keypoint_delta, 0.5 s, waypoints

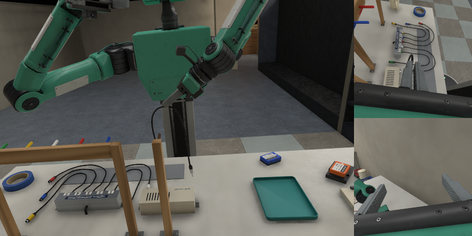R -181 -56 705, 65 7 -75, -74 -17 -66, 110. L -53 244 738, -78 61 12, 16 0 99, 4. Camera 589, -3 37 93, 100 9 0

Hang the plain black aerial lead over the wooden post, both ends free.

R500500499501500501501500501 L497488423499500492501500501
